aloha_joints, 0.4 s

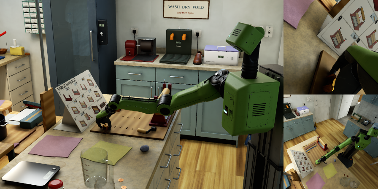R joints 46 36 41 -61 15, 589 -607 26, -18 -20 -96, 76 -66 0, 26, tips 14 18 124, 15 76 125, 6 43 74, -10 40 66. Torso joints 715. Base. Camera 785 1228 889, -21 -92 -34, -97 22 -1
[0.806, 0.635, 0.713, -1.060, 0.258, 0.28, 0.014, 0.018, 0.124, 0.015, 0.076, 0.125, 0.006, 0.043, 0.074, -0.010, 0.040, 0.066, 0.715, 0.000, 0.000, 0.000]

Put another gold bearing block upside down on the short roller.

[0.808, 0.634, 0.703, -1.051, 0.257, 0.15, 0.014, 0.022, 0.125, 0.015, 0.070, 0.126, 0.007, 0.043, 0.074, -0.010, 0.040, 0.066, 0.715, 0.000, 0.000, 0.000]
